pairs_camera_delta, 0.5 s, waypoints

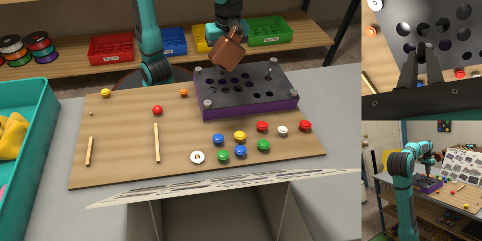R 130 -175 741, 5 66 75, 99 -13 4, 14. Camera 610, -6 -66 -75

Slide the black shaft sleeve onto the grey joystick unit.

position x=+156 y=-24 z=+5 rotation rx=+0.3 ry=+0.4 rz=-0.3 grip=-13
